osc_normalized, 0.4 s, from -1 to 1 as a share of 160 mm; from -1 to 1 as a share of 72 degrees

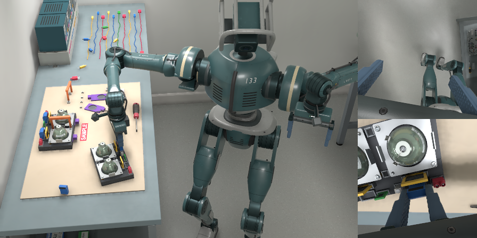R 345 -405 76, 0 0 -100, -76 -65 0, 27. L 365 316 323, 0 0 -100, 0 -100 0, 110. Base. Camera 1634 361 1339, -73 -29 -61, -36 93 -1

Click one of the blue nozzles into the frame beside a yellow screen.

[0.004, -0.004, -0.056, 0.000, 0.000, 0.000, 0.69, 0.000, 0.000, 0.000, 0.000, 0.000, 0.000, -1.00, 0.000, 0.000, 0.000]
